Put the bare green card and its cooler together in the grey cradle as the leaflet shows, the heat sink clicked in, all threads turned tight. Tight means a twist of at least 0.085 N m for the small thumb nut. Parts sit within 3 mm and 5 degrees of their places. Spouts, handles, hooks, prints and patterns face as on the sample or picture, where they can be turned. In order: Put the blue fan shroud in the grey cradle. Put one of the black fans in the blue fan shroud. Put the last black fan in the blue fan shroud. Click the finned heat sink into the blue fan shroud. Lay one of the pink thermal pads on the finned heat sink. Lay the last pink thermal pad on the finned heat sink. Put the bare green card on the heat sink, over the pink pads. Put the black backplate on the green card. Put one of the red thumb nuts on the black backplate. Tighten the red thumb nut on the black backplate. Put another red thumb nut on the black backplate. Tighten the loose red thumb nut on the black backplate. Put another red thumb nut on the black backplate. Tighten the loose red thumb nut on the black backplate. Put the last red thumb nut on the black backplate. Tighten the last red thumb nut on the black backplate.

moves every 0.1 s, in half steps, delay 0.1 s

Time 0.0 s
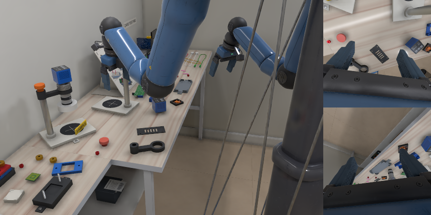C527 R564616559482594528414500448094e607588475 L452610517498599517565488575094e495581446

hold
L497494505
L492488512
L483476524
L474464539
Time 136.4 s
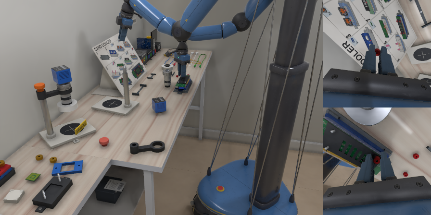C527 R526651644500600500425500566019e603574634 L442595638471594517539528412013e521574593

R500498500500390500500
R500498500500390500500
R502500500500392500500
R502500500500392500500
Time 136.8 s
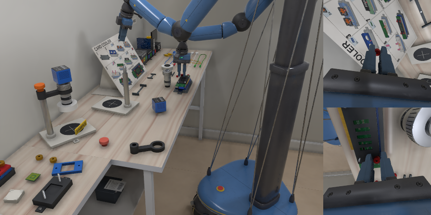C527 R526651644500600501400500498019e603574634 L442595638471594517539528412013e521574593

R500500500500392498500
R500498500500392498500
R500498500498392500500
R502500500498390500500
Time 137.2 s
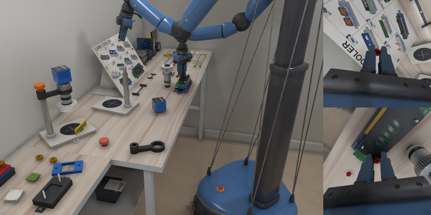C527 R526651644500600500434500425019e603574634 L442595638471594517539528412013e521574593

R500500500500390500500
R500500500500392500500
R500498498500392500500
R500498500500390500500
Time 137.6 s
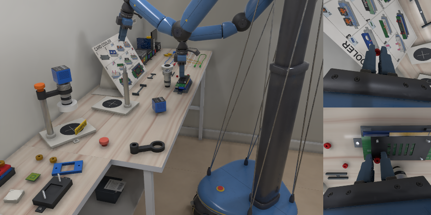C527 R526651644500600500511500401019e603574634 L442595638471594517539528412013e521574593

R502500500500392500500
R502500500500392500500
R500500500500392500500
R500500500500390500500
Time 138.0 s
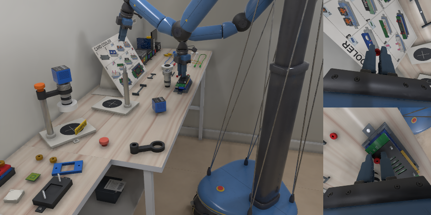C527 R526651644500600500581500442019e603574634 L442595638471594517539528412013e521574593

R500498500500390500500
R500498500500392500500
R500500500500392500500
R500500500500390500500
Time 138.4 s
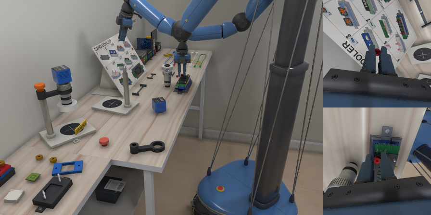C527 R526651644500600500598500521019e603574634 L442595638471594517539528412013e521574593

R500500500500392500500
R502498500500392500500
R502498500500398500500
R500500500500438500500
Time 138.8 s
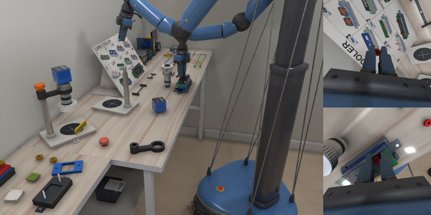C527 R526651644500600500550500586019e603574634 L442595638471594517539528412013e521574593

R500500500500480500500
hold
R500500500500500500481
hold
hold
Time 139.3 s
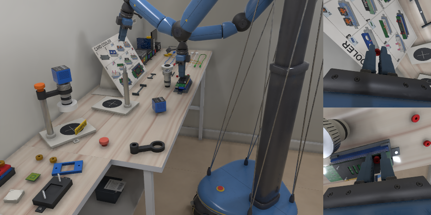C527 R526651644500600500534499594019e603574634 L442595638471594517539528412013e521574593

hold
hold
hold
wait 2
R502500498500546500500
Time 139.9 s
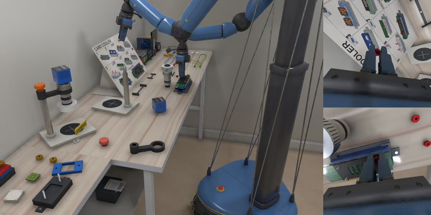C527 R526651644500600500539499592012e603574634 L442595638471594517539528412013e521574593

R502500498500592500500
R500500500500608500500
R500500500500608500500
R500500500500608500500
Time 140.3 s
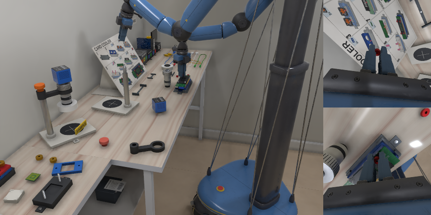C527 R526651644500600500589500545012e602574634 L442595638471594517539528412013e521574593

R500500500500610500500
R500500500500610500500
R500500500500608500500
R500500500502608500500
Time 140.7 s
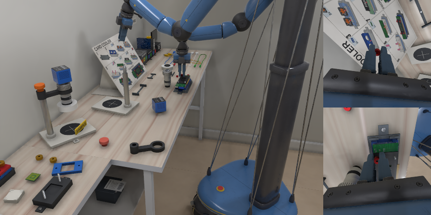C527 R526651644500600500593500463012e603574634 L442595638471594517539528412013e521574593

R500500500502610500500
R500500500500610500500
R500500500500608500500
R500500500500608500500
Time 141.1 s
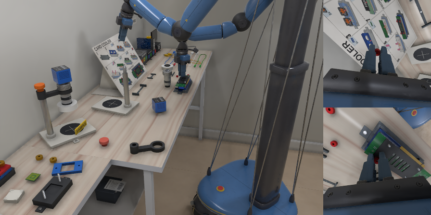C527 R526651644501600500535500406012e603574634 L442595638471594517539528412013e521574593

R500500500500608500500
R500500500502610500500
R500500500502610500500
R500500500500608500500
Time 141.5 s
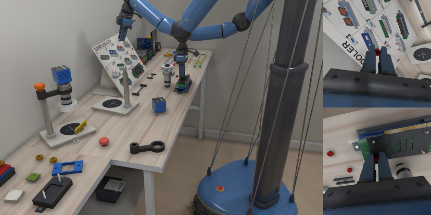C527 R526651644500600500454500411012e602574634 L442595638471594517539528412013e521574593

R500500500500608500500
R500500500502610500500
R500500500502608500500
R500500500500608500500
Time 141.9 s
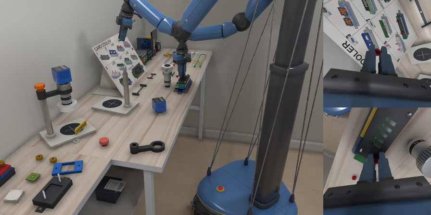C527 R526651644500600500403500474012e602573634 L442595638471594517539528412013e521574593

R500500500500608500500
R500500500502610500500
R500500500502610500500
R502500500500608500500
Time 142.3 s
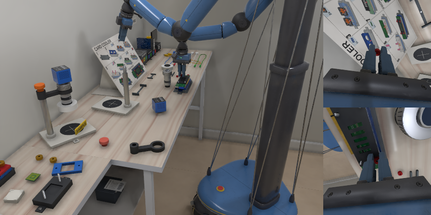C527 R526651644501600500416500555012e602573634 L442595638471594517539528412013e521574593

R502500500500608502500
R500500500500610500500
R500500500500602500510
R500500500502562500507
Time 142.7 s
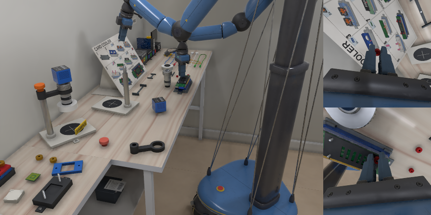C527 R526651644500600500482500598012e602574634 L442595638471594517539528412013e521574593

R500500500500522500500
hold
hold
hold
